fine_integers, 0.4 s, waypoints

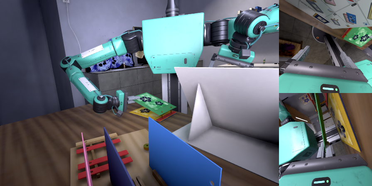R 238 -188 84, -71 70 -6, -13 -22 -97, 4. L 343 217 206, -40 -23 -89, -20 -93 33, 110. Base. Camera 1034 52 312, -94 -27 -23, -26 96 -7
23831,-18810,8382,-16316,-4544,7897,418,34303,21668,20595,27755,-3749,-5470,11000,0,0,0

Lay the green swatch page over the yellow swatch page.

23869,-18726,7812,-16306,-4541,7885,0,34320,21672,20586,27746,-3751,-5469,11000,0,2,1
